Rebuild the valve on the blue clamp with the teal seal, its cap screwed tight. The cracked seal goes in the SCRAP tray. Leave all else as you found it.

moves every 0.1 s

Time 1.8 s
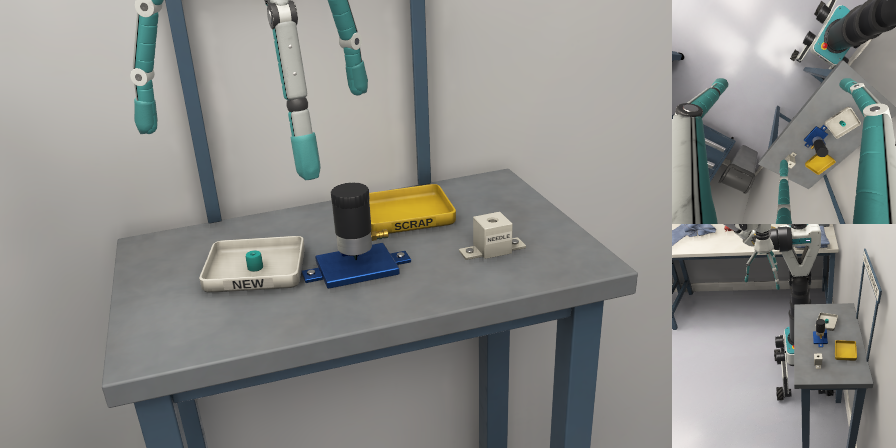C527 R486539372500600500468500595175t500404700i583548700m417548700e452467290

R499499501
hold
R498499499500501500500
R498500497501502501500
R497501493501503502500
R497502490502505503500
R497503488503506504500e495512482
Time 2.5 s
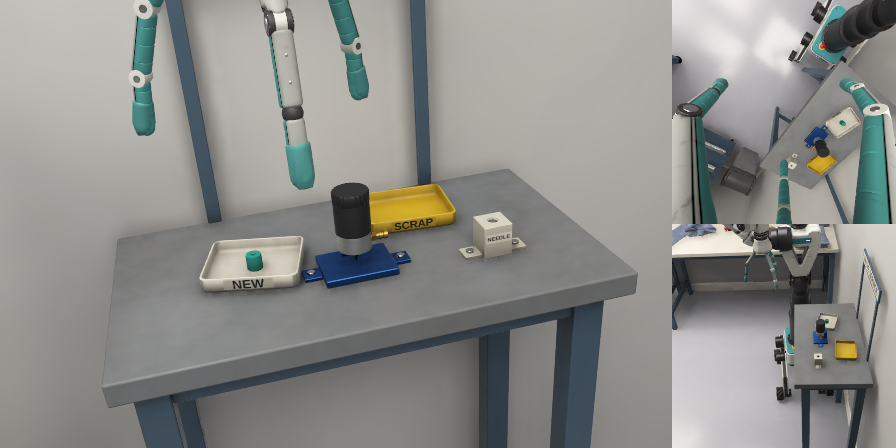C527 R486540370498600501471498596175t500404700i583548700m417548700e452468287

R496505485504508505500e494515479
R494506483505509507500e493518476
R492508481505510508500e492522473
R491510480506511510500e492526471
R489512480507512511500e491530469
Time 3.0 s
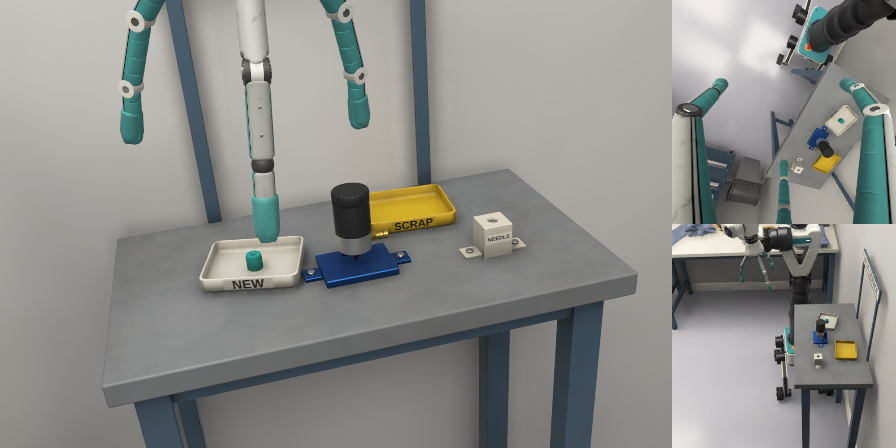C527 R483543363489599509484489598175t500404700i583548700m417548700e448475278

R487513480508512512500e491534468
R484515482509512514500e490539467
R482516483510512516500e490543467
R480518486511512517500e491549469
R477518490511512519500e491553469
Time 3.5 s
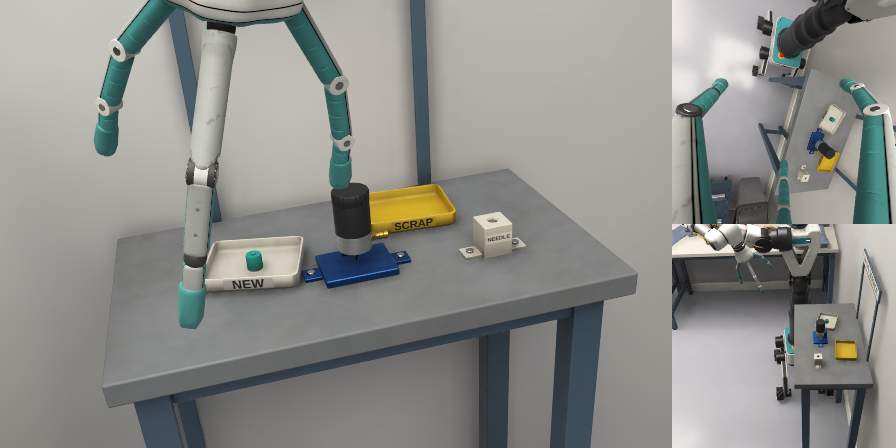C527 R476549357473593526506474596175t500404700i583548700m417548700e444490265

R474519494512511520500e492558472
R472519498513509522500e493563475
R470519503514507523500e494566479
R469517509515505524500e497571484
R471515515516502522500e500575489
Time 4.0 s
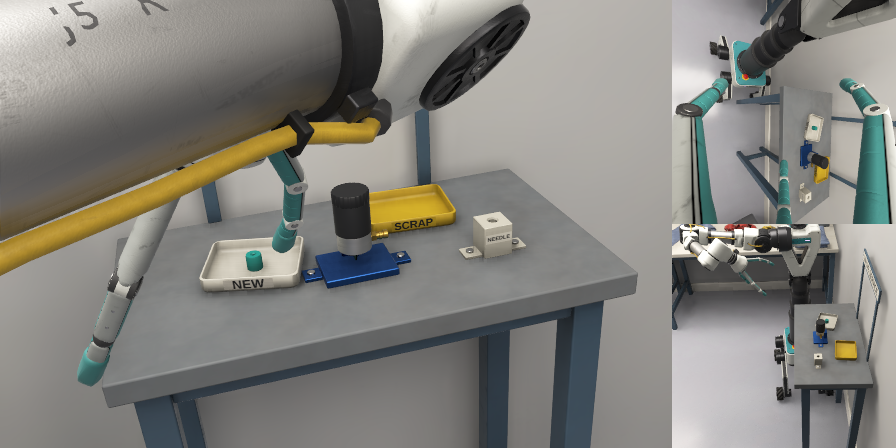C527 R463556357452573548528461588175t500404700i583548700m417548700e441514256

R476512522518500518500e503576496
R485510527518498510500e507569502
R498507530518497500500e511557507
R510504532517497489500e514540510
R521502532515497482500e515525510
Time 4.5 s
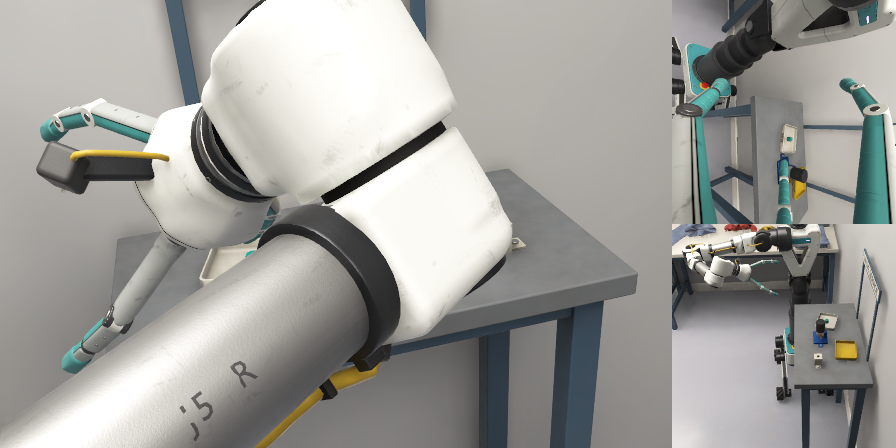C527 R458559368443554562531443576175t500404700i583548700m417548700e444540256

R527499530513498478500e514513509
R529498527511498477500e515505509
R528497525509498478500e515503509
R525496523507497481500e518504512
R520496522504496485500e521503514
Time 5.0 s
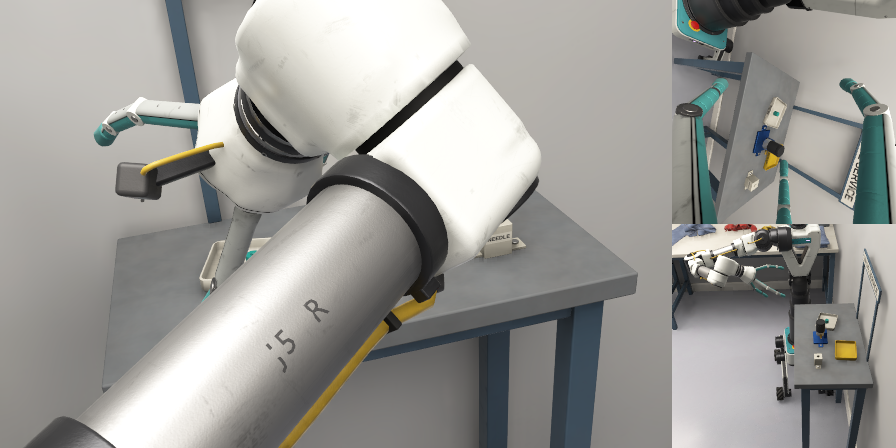C527 R471560379457559569508426567175t500404700i583548700m417548700e452546261

R514496522501495489500e525503518
R510497522498494492500e528501521
R506497522496494494500e530499524
R505497521494493495500e531496526
R503497521492493495500e531491526
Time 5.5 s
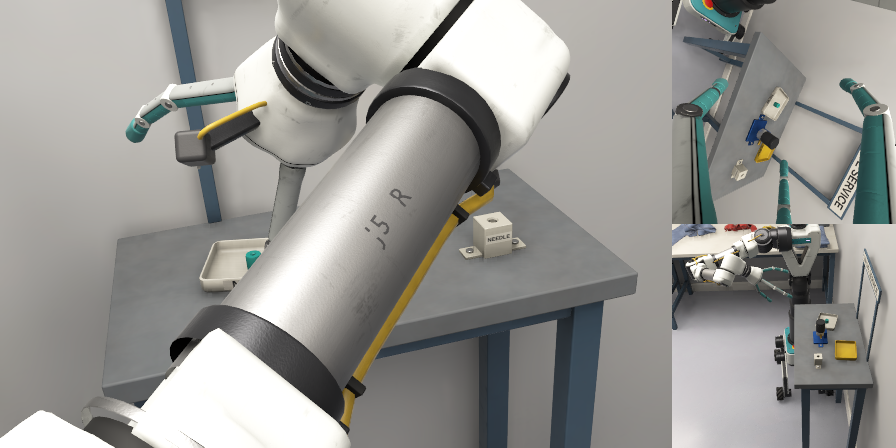C527 R476559387459565564493428569175t500404700i583548700m417548700e465547271

R503497521490493494500e531487527
R503496520489494493500e531482530
R504495519489494492500e528478528
R504495518488495491500e526475528
R505494516488495491500e523471527
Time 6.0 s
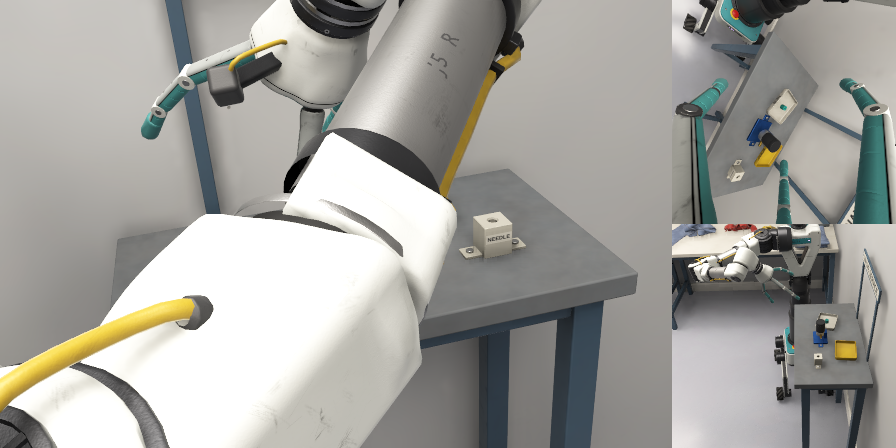C527 R478559393459576551482439577175t500404700i583548700m417548700e478540283

R505494515487496490500e521469527
R506493513487497490500e517467524
R507492511487498489500e515466525
R508491509487499489500e511465521
R509491507487499489500e509465521
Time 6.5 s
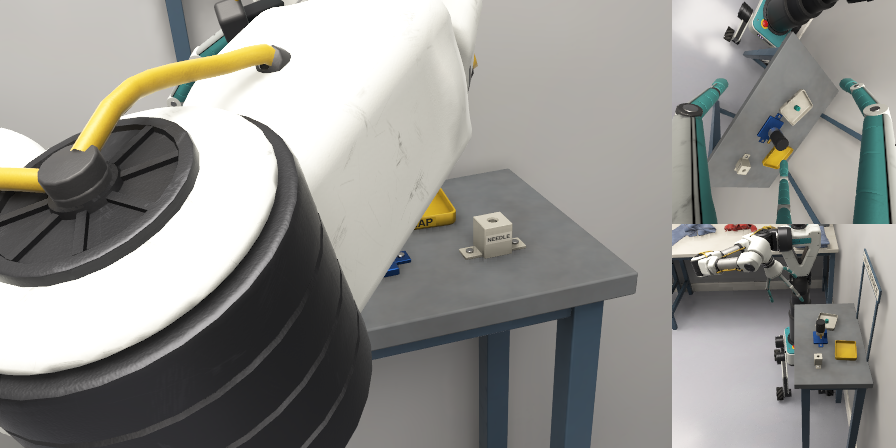C527 R482557398470590532470459586175t500404700i583548700m417548700e487526295

R509490505487500489500e506464519
R509490504488500489500e504465518
R509489503489501489500e502466516
R509489502489501490500e501469514
R509489501490502490500e499471513
